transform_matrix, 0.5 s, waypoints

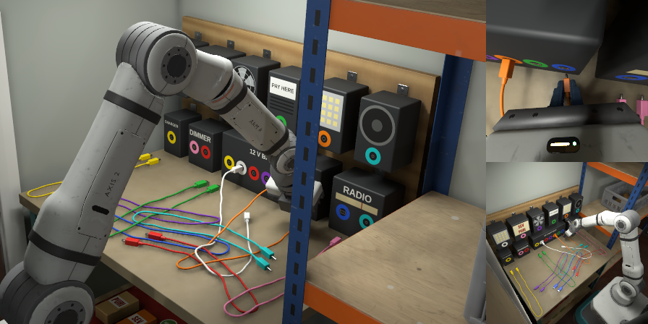R 673 13 15, 48 12 -87, 25 -97 0, 11. Camera -289 -744 667, 65 64 -40, 71 -70 4
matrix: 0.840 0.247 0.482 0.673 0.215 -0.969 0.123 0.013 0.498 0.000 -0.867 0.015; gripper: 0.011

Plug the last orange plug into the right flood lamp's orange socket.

matrix: 0.842 0.247 0.479 0.674 0.214 -0.969 0.123 0.013 0.494 -0.001 -0.869 0.059; gripper: 0.000
